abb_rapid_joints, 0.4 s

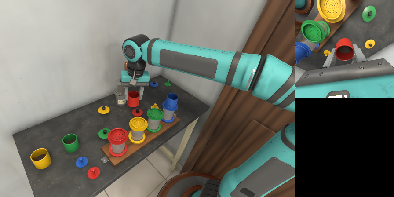R joints -25 -9 107 0 81 45, 518 215 155, 1 0 -100, 34 94 0, 50. Camera 32 492 613, 62 -46 -63, -51 -85 12
MoveAbsJ [-25.3,-8.9,107.3,-0.4,81.1,45.3], vmax, fine, tool0;
g_MoveTo 50.3;

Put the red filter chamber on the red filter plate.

MoveAbsJ [-38.4,-11.7,107.2,0.0,84.1,58.4], vmax, fine, tool0;
g_MoveTo 40.5;
